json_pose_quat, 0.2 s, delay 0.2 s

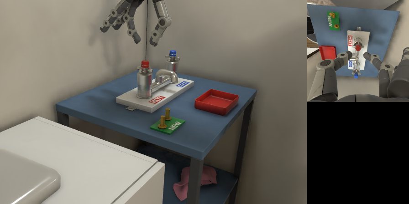R 641 88 207, 0 0 -100, 98 19 0, 33, tips 0 -29 176, 30 125 157, 0 27 178, -30 125 157. Base. Camera 51 741 369, 59 -71 -38, -75 -66 4
{"arm": {"position": [0.641, 0.088, 0.207], "rotation": [0.001, 0.638, 0.770, -0.001], "gripper": 0.033, "thumb": [0.000, -0.029, 0.176], "index": [0.030, 0.125, 0.157], "middle": [0.000, 0.027, 0.178], "ring": [-0.030, 0.125, 0.157]}, "base": [0.000, 0.000, 0.000]}

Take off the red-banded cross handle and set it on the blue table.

{"arm": {"position": [0.641, 0.087, 0.198], "rotation": [0.002, 0.592, 0.806, 0.000], "index": [0.030, 0.124, 0.157], "ring": [-0.030, 0.124, 0.157]}}
